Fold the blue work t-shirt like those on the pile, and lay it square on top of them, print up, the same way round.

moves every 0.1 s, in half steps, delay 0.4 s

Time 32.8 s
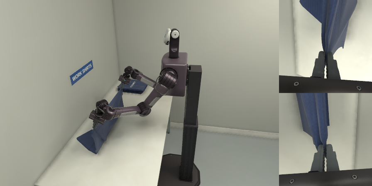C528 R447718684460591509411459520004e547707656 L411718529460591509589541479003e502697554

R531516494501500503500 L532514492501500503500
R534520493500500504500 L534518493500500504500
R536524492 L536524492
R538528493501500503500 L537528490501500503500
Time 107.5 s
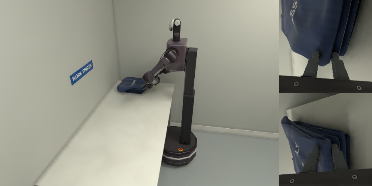C528 R514762826427564522562577482024e630702773 L497762769427565522562576482024e514690680

R526488490 L526490490
R534484489498500499500 L534484489498500499500
R537478486499500497500 L538478488499500497500
R536470488499500493500 L536470488499500493500
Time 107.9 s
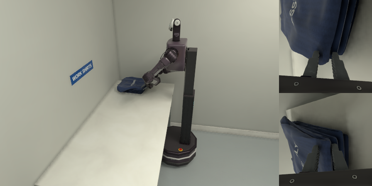C528 R515762825427564522562576482024e631702773 L498761768427564522562577482024e514690680

R534460489499500488500e527480503 L532460488496500489500
R521462492500496489500 L517460490496500489500
R507472494506490492500 L503464493497498492500
R501478498510486493500 L496466494497498492500
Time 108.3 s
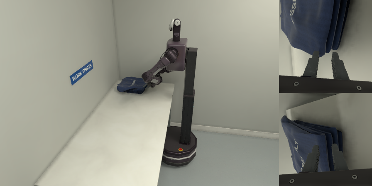C528 R522758823428566521563575482024e636698770 L506758766428566521563575482024e512688682

R499476497510482491500 L494462495497498492500
R502476496511482490500 L494460495497498492500
R502472496513482490500 L492458494497498492500
R502472496513480490500 L490456493498500490500
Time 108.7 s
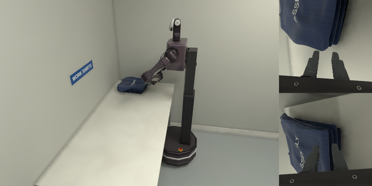C528 R526750822432570519569571487024e641695771 L509749765433571519569570480024e511687678

R502470496513480490500 L488456492498500490500
R500470496514480489500 L485456493496498489500
R500470496516478489500 L485456495496498489500
R499468497516476489500 L485456495496498489500
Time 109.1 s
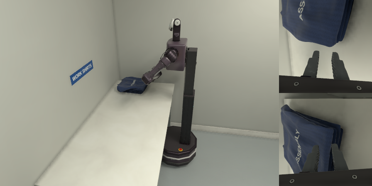C528 R526745822435574517575566503024e642694778 L507740764438576517574564479024e512689673

R499468497514476489500 L483456495496498489500
R498468495515476487500 L480458496498498490500
R498468495516476488500 L477458497498498490500
R497468497516474489500 L475458498498498490500
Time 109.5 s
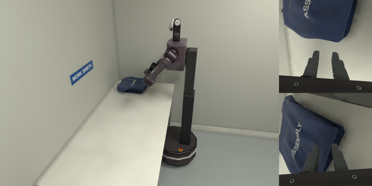C528 R525739821438577515578558523024e642694786 L503731763444582514579557478024e516693669

R497470497513474490500 L473460497500500491500
R495470498513474490500 L470460498499500493500
R493470497514472489500e463478589 L470460500497498492500
R490470498514472489500e463460604 L465462500498498490500
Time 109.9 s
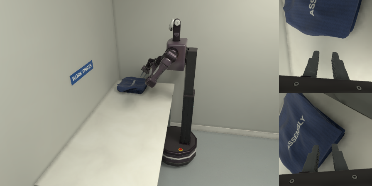C528 R525732821443581513577547544024e639694797 L498721763451587511584550478024e520696670

R487470499513474490500e462448601 L462464501500498491500
R486470498513474490500e458440593 L462464501499500493500
R486472496513474490500e455436585 L461464500499500493500
R484472497513474490500e454432578 L460468502499498493500
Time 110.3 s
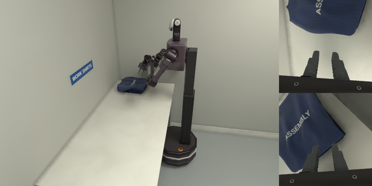C528 R523725821447584510569536563024e632692812 L491713763458590510587544478024e523698675

R484472497513474490500e452428568 L460470502499498493500
R503498499500500500500 L503498499500500500500
R501504503
hold
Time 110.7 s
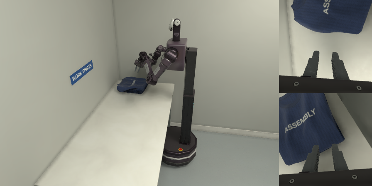C528 R519719821451587509556524579024e623679833 L482705764464593509590537478024e523697682

L502498496
hold
hold
Re494512493
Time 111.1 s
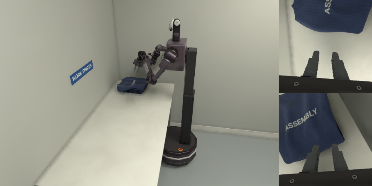C528 R519719821452587508555523580024e621676836 L481705764465593508591536478024e523696684

Re490530483
Re487540475
Re487532479
hold
hold
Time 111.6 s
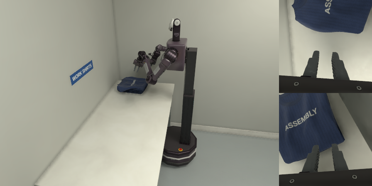C528 R519719821452587508555523580024e621677835 L481705764465593508590536478024e523696684

hold
hold
hold
Le515508507
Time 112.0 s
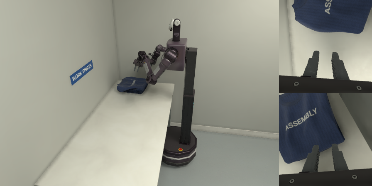C528 R519719821452587508555523580024e619683831 L481705764465593508590536478024e523696684

Le522512510
Le522512510
R499498497500500500522 L501498498502500501522e519508511
R491500496502498501500 L495504496503494499500e513506506
R481504494503496499500e480486520 L489510495504488500500
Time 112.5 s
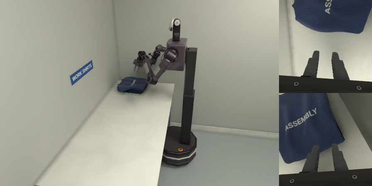C528 R519719821452587508555523580024e619683831 L481705764465593508590536478024e524697685

R475508493503494499500e475472532 L485514495506484501500
R470508493503494499500e472470533 L483514495507482499500
R469508491503494499500e465476528 L483514495507480499500
R465508491503494499500e462482522 L483516495509480500500
